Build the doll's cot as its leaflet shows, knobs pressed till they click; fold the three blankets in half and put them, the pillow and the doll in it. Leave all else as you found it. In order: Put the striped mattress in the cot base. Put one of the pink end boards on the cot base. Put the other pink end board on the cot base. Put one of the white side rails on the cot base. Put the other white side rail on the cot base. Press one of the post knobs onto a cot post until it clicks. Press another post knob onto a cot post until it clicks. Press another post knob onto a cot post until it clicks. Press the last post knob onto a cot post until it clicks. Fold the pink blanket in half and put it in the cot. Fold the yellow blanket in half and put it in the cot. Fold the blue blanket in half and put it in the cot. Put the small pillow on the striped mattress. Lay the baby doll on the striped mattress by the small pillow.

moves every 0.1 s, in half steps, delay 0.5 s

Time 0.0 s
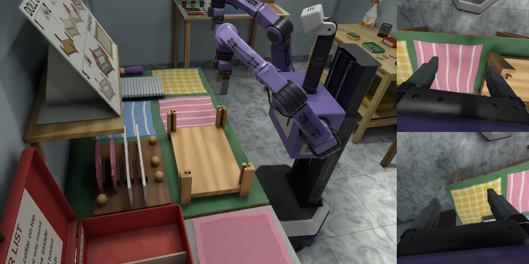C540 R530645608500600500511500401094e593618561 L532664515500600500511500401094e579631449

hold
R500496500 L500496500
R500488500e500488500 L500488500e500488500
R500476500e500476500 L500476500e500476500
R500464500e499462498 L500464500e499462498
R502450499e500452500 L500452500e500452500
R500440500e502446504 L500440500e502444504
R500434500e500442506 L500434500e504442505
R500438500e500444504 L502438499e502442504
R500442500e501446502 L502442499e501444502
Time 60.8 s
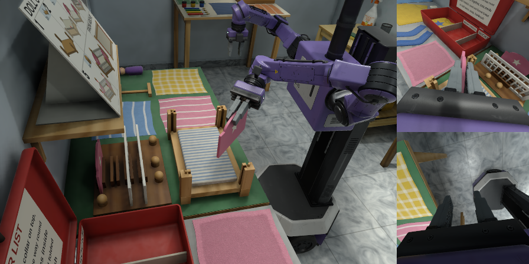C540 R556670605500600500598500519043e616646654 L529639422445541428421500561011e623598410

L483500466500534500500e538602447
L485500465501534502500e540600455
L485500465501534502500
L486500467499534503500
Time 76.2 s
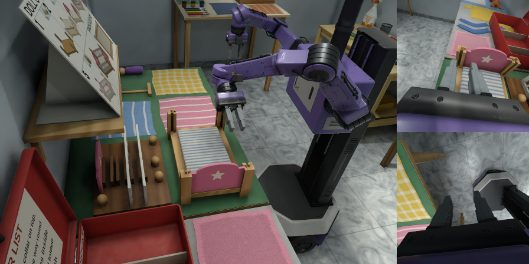C540 R556674605500600500598500519043e616651654 L540657437521541411403500477026e594600445

hold
B505500500
B514500500
B526500501
B538500501
B548500501
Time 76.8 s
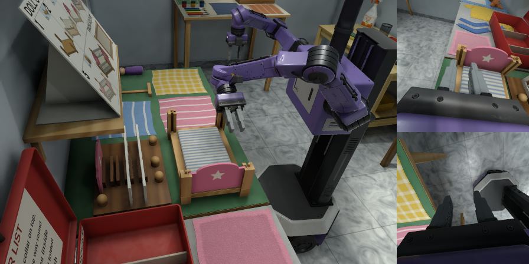C540 R556675605500600500598500519043e616651654 L540658437521541411403500477026e594600445

B555500501
B561500502
B565500502
B566500502
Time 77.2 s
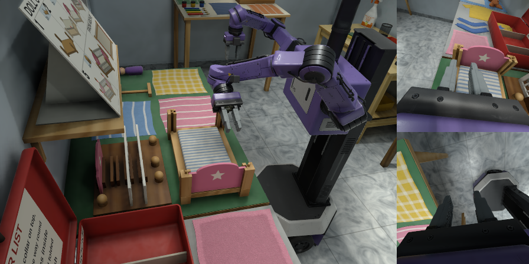C540 R546675604500600500598500520043e606651653 L531657436521541411403499477026e584600444

B565500501
B562500501
B557500501
B549500502
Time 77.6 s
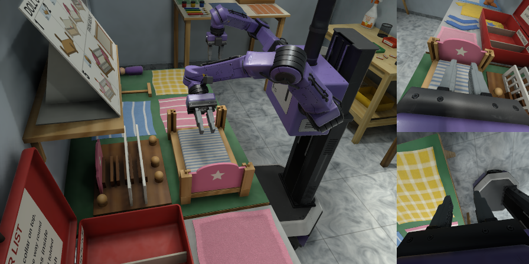C540 R520675601500600500598500520043e580651650 L505658432521541411403499477026e559600441

B539500501
B529500501
B518500500
hold
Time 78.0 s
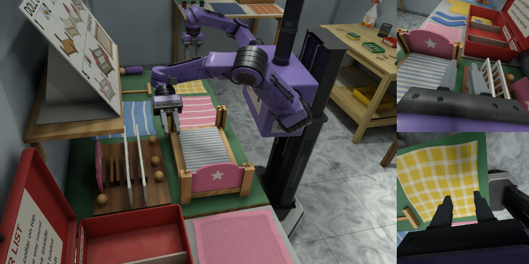C540 R495675598500600500598500520043e553651646 L482658429522541411403500476026e532600438

hold
hold
hold
hold
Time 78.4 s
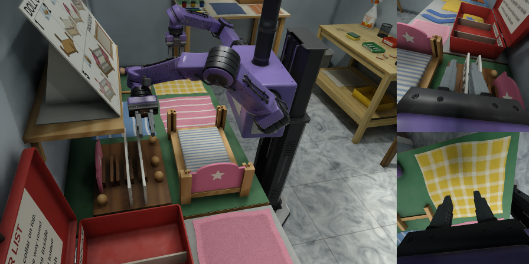C540 R479675595500600500598500521043e539651645 L466658427522541411403500476026e519600436

hold
hold
L499502498
L495508498
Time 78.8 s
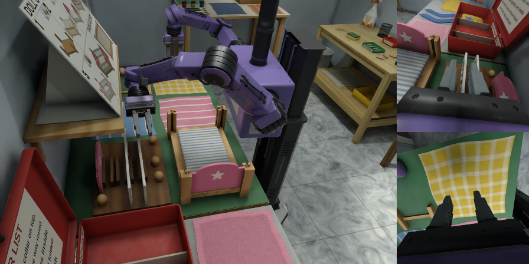C540 R480675595500600500598500521043e540651645 L466658427522541411403499476026e519600436

L490516496e492506506
L486520493e488508507
L482526493e484514504
L478530490
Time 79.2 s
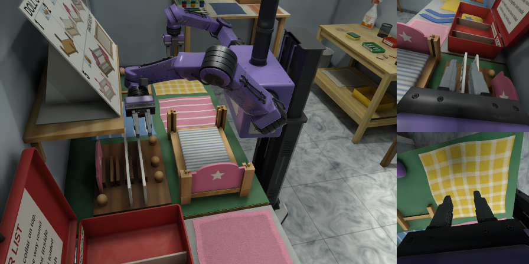C540 R479675595500600500598500521043e540651645 L466658427522541411403500476026e519600436

L476534489500502500500
L475534487
L476530489
L473526488
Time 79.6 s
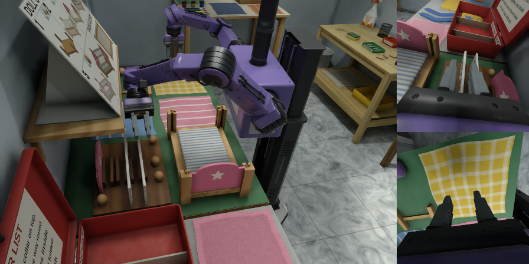C540 R479675595500600500598500521043e540651645 L464660426522541411403500476026e517602437

L469520489
L465516489
L462510488
L460504487
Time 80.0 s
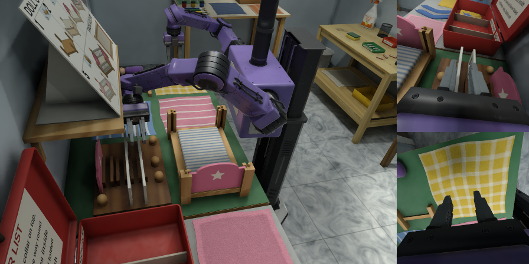C540 R479675595500600500598500521043e540651645 L460666424521541411403500476026e513606436

L460500487
L460498487
L460496487
L460494487
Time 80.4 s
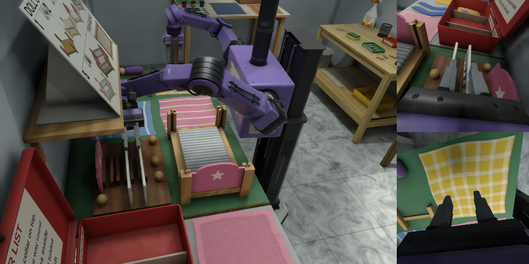C540 R479675595500600500598500521043e540651645 L455669422521541411403500476026e510610437

L460492489
L459492489
L459490489500502500500
L459492489
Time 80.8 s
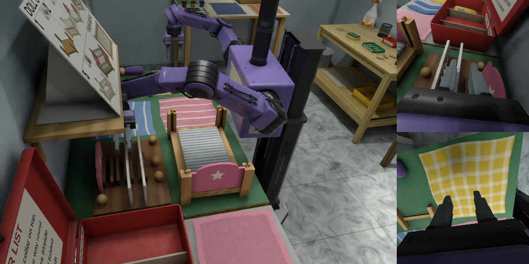C540 R479675595500600500598500521043e540651645 L447669420521541411403500476026e507614439

L459492489
L460496489
L463498490
L468498492
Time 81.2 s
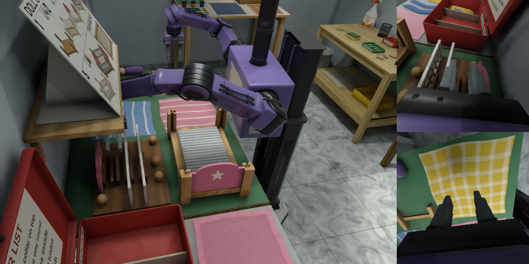C540 R479675595500600500598500521043e540651645 L441668418522541411403500476026e504618442

L475500493
L481500497
L488500498
hold
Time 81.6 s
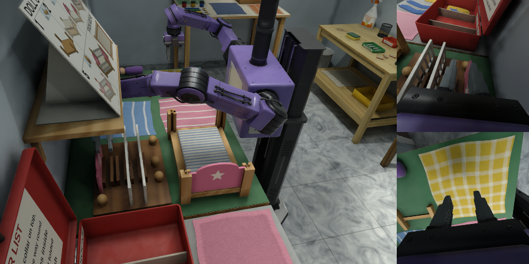C540 R479675595500600500598500521043e540651645 L434667417521541411403500477026e501624445

hold
hold
hold
L500502500
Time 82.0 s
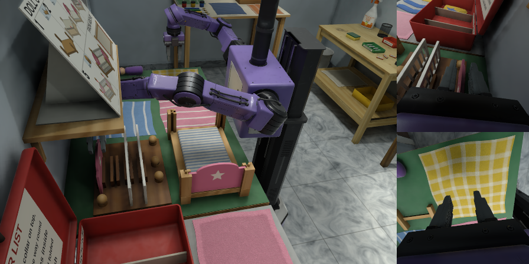C540 R479675595500600500598500521043e540651645 L430667416521541411403500477026e499628448

L499506498
L499512498
L499514498
L500516500
L500514500
L502514499
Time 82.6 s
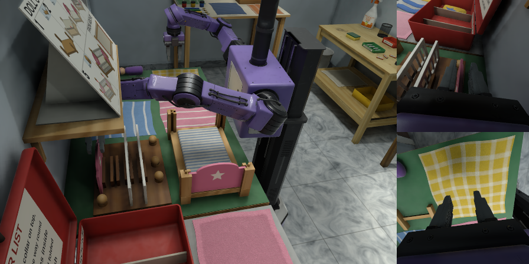C540 R479675595500600500598500521043e540651645 L430667416521541411403500477026e499629448

L502514499
L499514498
L499514498
L500514500
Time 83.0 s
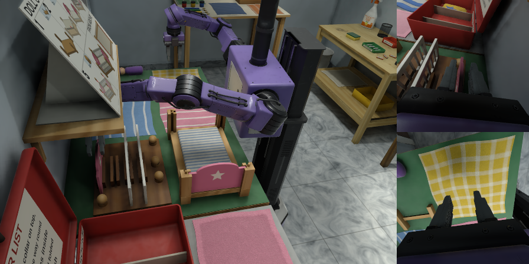C540 R479675595500600500598500521043e540651645 L430670416521541411403500477026e498630447

L500514500
L500514500
L500512500
hold
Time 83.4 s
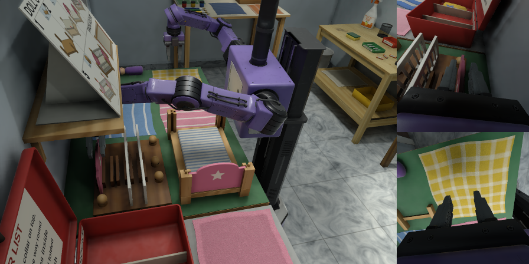C540 R479675595500600500598500521043e540651645 L430672415521541411403500477026e498631447

hold
hold
L500500500500500500474
hold
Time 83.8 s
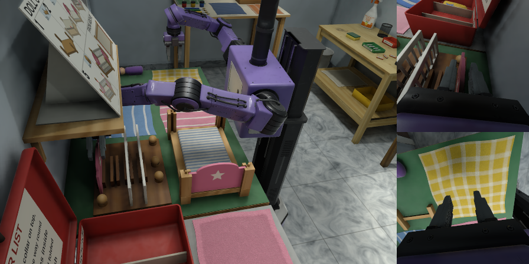C540 R479675595500600500598500521043e540651645 L429674416521541411403500477026e498632447

hold
hold
hold
hold
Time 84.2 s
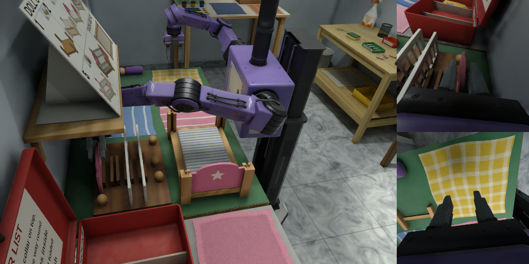C540 R479675595500600500598500521043e540651645 L430675416521541411403500477011e498632447

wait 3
L500496500
L500490500
L500482500
L502476499
L502472499
L502470499
L500474500
L500480500
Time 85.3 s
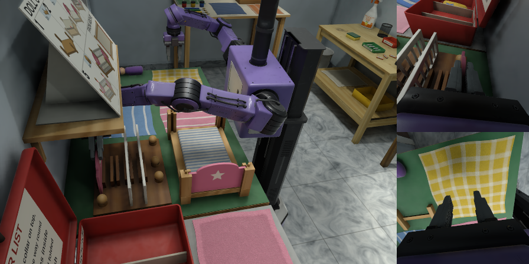C540 R479675595500600500598500521043e540651645 L429674416521541411403500477011e498632447

L500488500499498498500
hold
hold
hold
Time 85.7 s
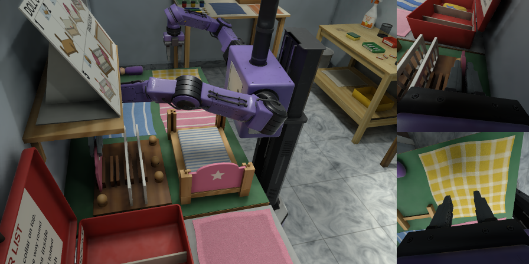C540 R479675595500600500598500521043e540651645 L430669416521541411403500477011e499629447

hold
L503498501500502504500
L505498502499502507500
L510498502498500512500
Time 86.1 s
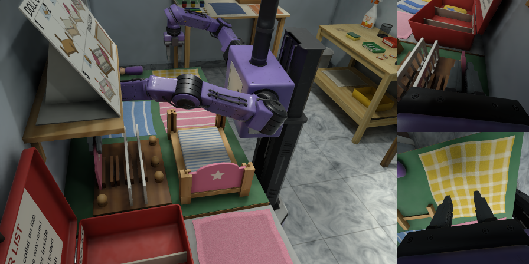C540 R479675595500600500598500521043e540651645 L430668415522540411403501476011e498630448

L512498503496500517500
L516500502496500521500
L519500505495500524500
L522500506494500526500
L523500508495500528500
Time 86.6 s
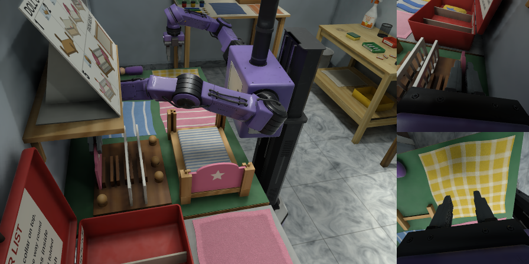C540 R479675595500600500598500521043e540651645 L430668416520540411403498477011e499627447

L525504507495500528500
L524504505495500528500
L526506504493500529500
L526506506493500529500
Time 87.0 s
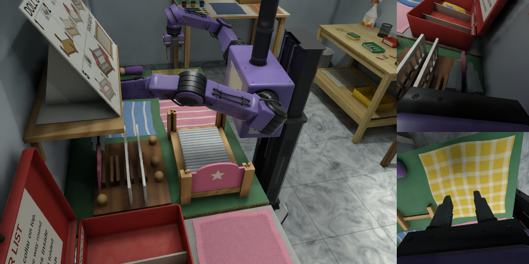C540 R479675595500600500598500521043e540651645 L433668416515540410404486477011e502622442

L529504507492498527500
L530504509494498526500
L534502508494498526500
L536502509495500524500
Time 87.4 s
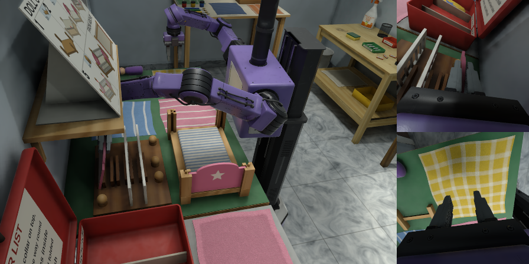C540 R479675595500600500598500521043e540651645 L436668417508539408407469479011e505618437

L541498509494500522500
L543494510495500519500
L543488510495500515500
L543482510498500512500
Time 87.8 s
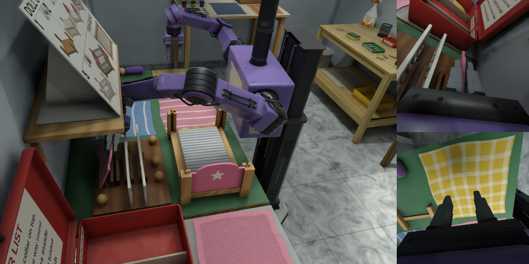C540 R479675595500600500598500521043e540651645 L441669418502536407414454480011e508615433

L541474509499498507500
L539468510500498504500
L536464509499498503500
L534462509
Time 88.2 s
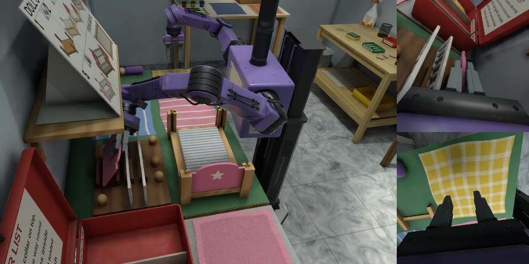C540 R479675595500600500598500521043e540651645 L449668420497533406421441482011e512611430

L534460508500500500500
L536460509
L536462509500500496500
L538464508501500493500
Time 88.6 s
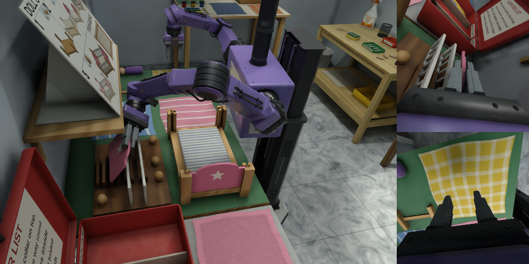C540 R479675595500600500598500521043e540651645 L455664422496533406423439482011e516606429

L538464508502498490500
L539466510503498488500
L539468510503500486500
L539468510504500483500
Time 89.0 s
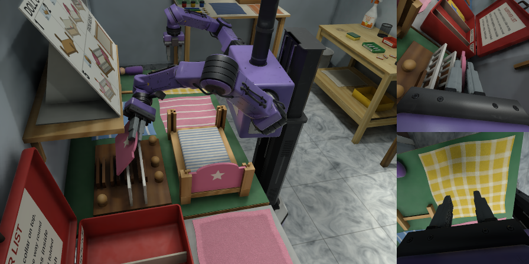C540 R479675595500600500598500521043e540651645 L460658423496533406423439482011e522601428

L539468510505500481500
L536468509506500478500
L534470508505500476500
L532470508506500474500
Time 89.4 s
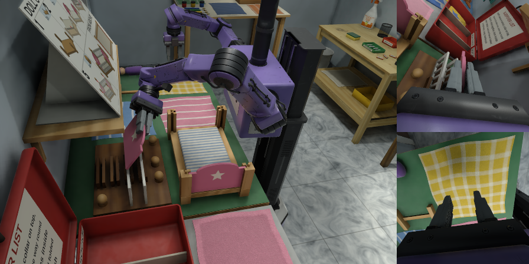C540 R479675595500600500598500521043e540651645 L467652424498534406420444481011e527596429

L529472507506500474500
L526474506504502474500
L522478506504506474500
L518480506503510477500
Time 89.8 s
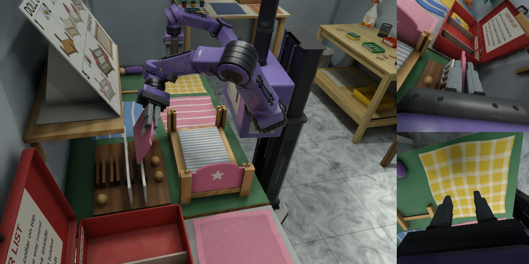C540 R479675595500600500598500521043e540651645 L474646426503537407413455480011e533592430

L513484505503514477500
L511488506502516480500
L507492506502518480500
L504494505502520480500
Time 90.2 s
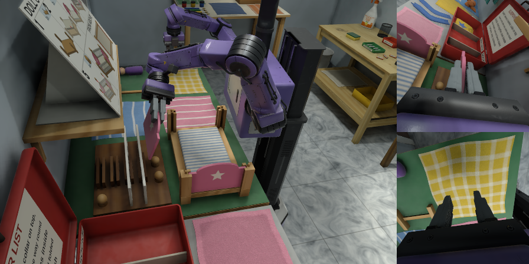C540 R479675595500600500598500521043e540651645 L478642427507539408407470480011e537589432

L504496505502522480500
L503494503501522482500
L503494503502520484500
L502496504501516487500
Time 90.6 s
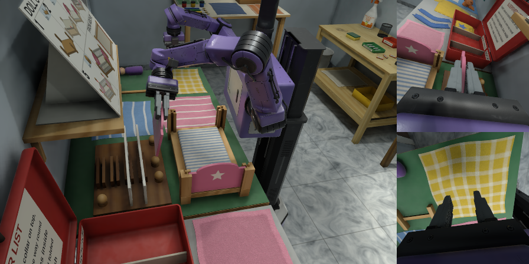C540 R479675595500600500598500521043e540651645 L480640428505539408403481487011e541587432

L502496504502512488500
L502498504501510491500
hold
hold
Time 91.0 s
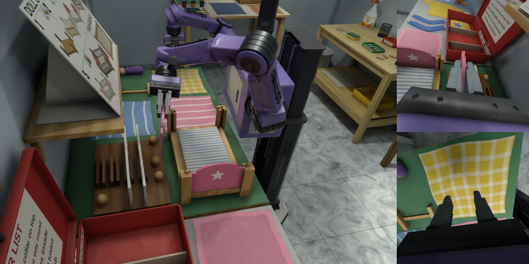C540 R479675595500600500598500521043e540651645 L481639429497540408400494500011e544587430

hold
B499500500
B493500500
B481500500
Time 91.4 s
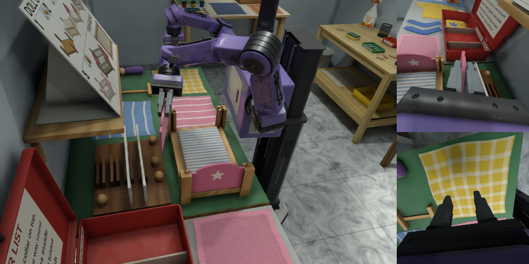C540 R479675595500600500598500521043e540651645 L481639429494541409400499506011e545587429

B467500500
B455500500
B446500500
B440500500
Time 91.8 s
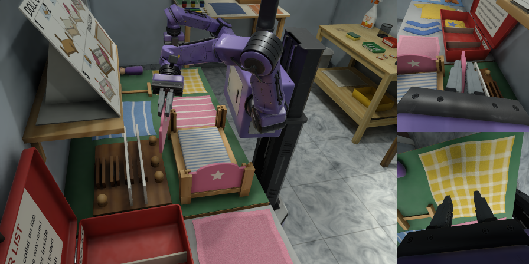C540 R479675595500600500598500521043e541651645 L481639429494541409400500507011e546587429

B438500500
B440500500
B445500499
B453500499
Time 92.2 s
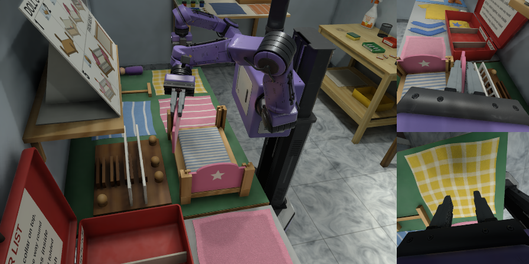C540 R495675597500600500598500521043e558651647 L496639431494541409400500507011e564587432

B463500500
B476500500
hold
hold
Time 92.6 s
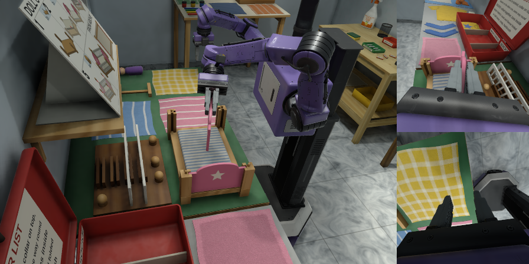C540 R521675600500600500598500521043e584651650 L523639434494541409400499507011e590587435

hold
hold
hold
hold
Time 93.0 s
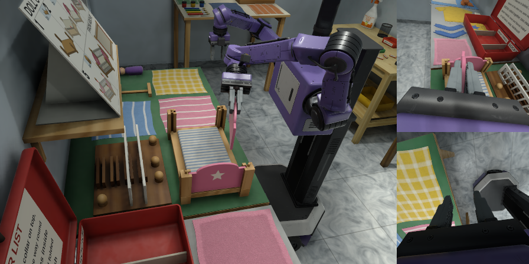C540 R535674602500600500598500520043e595651652 L537638436493541409400499507011e601587436

hold
hold
L497500503500504500500
L492498508500508500500
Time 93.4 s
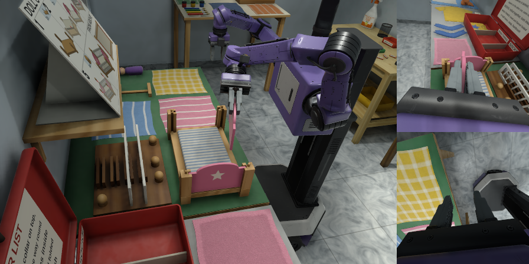C540 R534675602500600500598500520043e595651651 L536639436494541409400500507011e600587436

L485500515500514500500
L478500520500518500500
L472500527500524500500
L466498532500530500500
